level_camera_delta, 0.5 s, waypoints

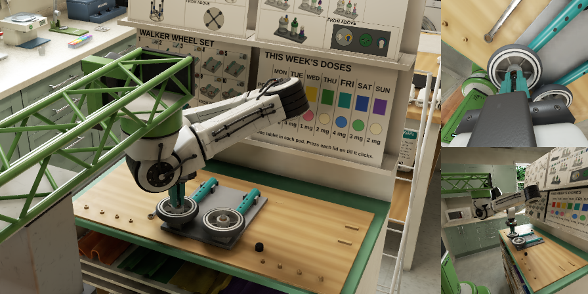R -119 956 1453, 0 100 1, 88 0 47, 12. Base. Camera 1059, 0 47 88, 100 -1 0

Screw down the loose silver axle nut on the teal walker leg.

R500500500500627501488 B500500500
